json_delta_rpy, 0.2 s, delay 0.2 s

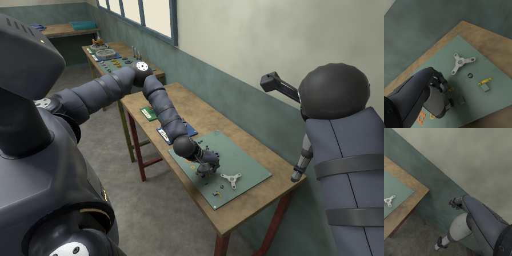R 505 -275 356, 0 0 -100, 100 0 0, 96, tips 15 -12 123, 21 106 124, 4 106 125, -13 107 122, -28 104 102. L 507 53 9, 0 0 -100, -100 -1 0, 0, tips 18 -36 106, 19 -55 107, 6 -43 68, -10 -40 61, -21 -40 55. Base. Camera 131 -389 672, 45 67 -60, 83 -56 0

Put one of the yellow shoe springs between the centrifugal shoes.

{"left": {"position": {"x": -0.1, "y": -0.3, "z": 0.9}, "middle": {"middle_x": 0.0, "middle_y": -1.0, "middle_z": -0.9}, "little": {"little_x": -0.4, "little_y": -1.1, "little_z": -0.9}}}
